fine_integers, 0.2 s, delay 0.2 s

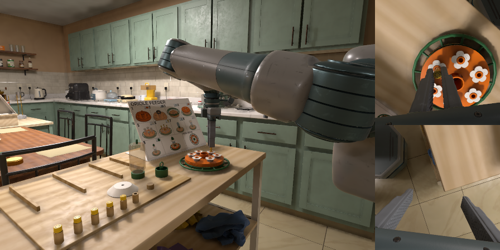R 586 -336 1008, 3 23 -97, 99 -11 0, 97. L 670 -10 901, 0 0 -100, -91 42 0, 15. Base. Camera -90 626 1154, 82 -55 -17, -56 -83 0
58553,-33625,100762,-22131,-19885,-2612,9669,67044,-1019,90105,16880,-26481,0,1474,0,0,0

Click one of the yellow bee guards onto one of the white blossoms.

58563,-33634,100751,-22138,-19892,-2591,9669,67037,-1053,88285,16879,-26477,17,913,-2,4,2
